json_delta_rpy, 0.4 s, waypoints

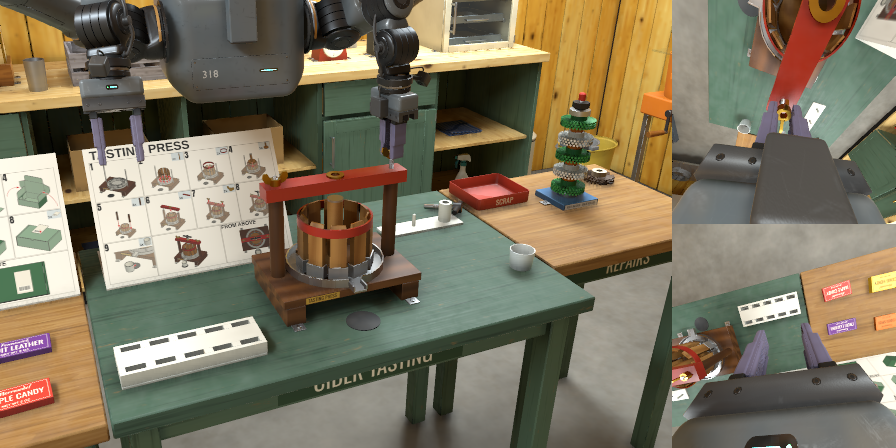R 507 -299 1150, 34 -1 -94, 0 -100 1, 47. L 417 226 1071, -1 1 -100, -97 -22 0, 20. Base. Camera 1601 -339 1518, -85 32 -42, 35 94 1

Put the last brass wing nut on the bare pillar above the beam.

{"right": {"position": {"x": 0.1, "y": 0.1, "z": 0.1}}, "left": {"position": {"x": 0.8, "y": 0.4, "z": -15.3}, "rotation": {"roll": 0.1, "pitch": 0.0, "yaw": 0.0}, "grip": 0.00}, "base": {"forward": -0.1, "left": -0.1, "turn_left": 0.0}}
